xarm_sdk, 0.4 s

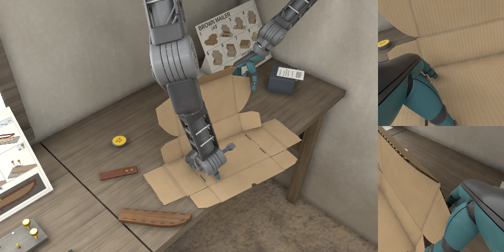R 82 -120 167, -43 22 -88, 78 57 -24, 49, tips 15 3 125, 15 90 125, 6 44 75, -10 40 66. L -87 136 12, 8 -36 -93, -98 -22 0, 73, tips 18 12 123, 14 -108 123, 6 -43 74, -10 -40 66. Base. Camera -852 627 966, 67 -37 -65, -48 -88 1
right.set_servo_cartesian([82.1, -120.0, 166.5, -165.0, -24.8, 119.8])
right.set_gripper_position(432)
right.move_thumb(15.5, 3.1, 124.6)
right.move_index(14.9, 90.2, 125.3)
right.move_middle(5.9, 43.6, 74.5)
right.move_ring(-10.2, 40.4, 66.2)
left.set_servo_cartesian([-86.7, 136.2, 11.7, -179.9, -21.7, -77.3])
left.set_gripper_position(642)
left.move_thumb(17.7, 12.0, 122.6)
left.move_index(14.5, -107.8, 122.7)
left.move_middle(6.1, -43.3, 74.4)
left.move_ring(-10.1, -40.2, 66.2)
base.move(0.0, 0.0, 0.0)

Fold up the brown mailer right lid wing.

right.set_servo_cartesian([19.3, -122.1, 190.6, -162.1, -20.3, 120.5])
right.move_thumb(15.8, 3.1, 124.5)
right.move_index(14.9, 90.0, 125.3)
right.move_middle(6.0, 43.3, 74.3)
right.move_ring(-10.2, 40.4, 66.3)
left.set_servo_cartesian([-87.3, 135.7, 2.0, -180.0, -21.5, -78.0])
left.set_gripper_position(510)
left.move_thumb(12.8, 7.9, 122.3)
left.move_index(14.8, -95.2, 126.4)
left.move_middle(6.1, -43.2, 74.8)
left.move_ring(-10.6, -40.1, 66.0)
base.move(0.1, -0.1, 0.0)
